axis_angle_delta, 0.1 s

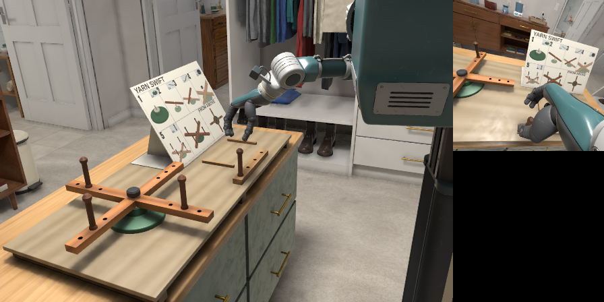R 384 -275 205, 20 30 -93, 85 -53 1, 42, tips 15 18 124, 24 75 126, 6 75 126, -10 40 66, -22 39 59. Base. Camera 169 756 619, 22 -89 -40, -98 -22 -4

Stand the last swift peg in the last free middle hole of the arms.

position: -1.5 -4.0 -1.8; rotation: 0.02 0.00 -1.00 3.5; gripper: 4.3; thumb: 0.0 0.0 0.0; index: 0.0 0.0 0.0; middle: 0.0 0.0 0.0; ring: 0.0 0.0 0.0; little: 0.0 0.0 0.0
base: 0.0 0.0 0.0
